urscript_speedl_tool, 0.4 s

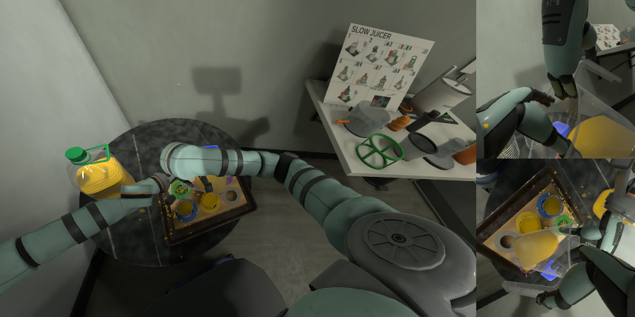R -11 487 276, 68 52 52, -64 76 7, 44, tips 13 11 105, 18 67 106, 3 69 106. L -73 548 277, 65 73 22, -8 35 -93, 81, tips 11 8 104, 17 -91 103, 3 -93 103. Base. Head -29 39. Camera 1171, 14 83 54, 99 -17 0

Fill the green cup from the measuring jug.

speedl(in_tool([-0.001, 0.013, -0.004, 0.10, -0.01, -0.05]), a=5) # right
rq_move(162) # right
set_thumb([0.000, 0.000, 0.000]) # right
set_index([0.000, 0.000, 0.000]) # right
set_middle([0.000, 0.000, 0.000]) # right
speedl(in_tool([-0.012, 0.006, 0.007, 0.03, 0.10, -0.02]), a=5) # left
rq_move(1) # left
set_thumb([0.002, -0.002, 0.000]) # left
set_index([0.000, 0.000, 0.000]) # left
set_middle([0.002, 0.000, 0.000]) # left
set_base([0.000, 0.000, 0.000])
set_head([0.00, 0.00])
